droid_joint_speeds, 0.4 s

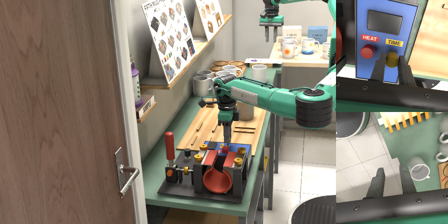R joints 143 63 -125 120 115 -91 -35, 454 -328 285, 0 -1 -100, 100 -8 0, 28. L joints 99 81 -102 116 90 -87 40, 469 446 107, -1 0 -100, 9 -100 0, 23. Torso joints 569. Base. Camera 69 1851 849, 38 -84 -39, -92 -38 -7

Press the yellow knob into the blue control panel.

[0.00, 0.00, 0.00, 0.00, 0.00, 0.00, 0.00, 0.75, -0.01, 0.00, -0.01, 0.00, -0.01, 0.02, -0.01, 1.00, 0.000, 0.000, 0.000, 0.000]
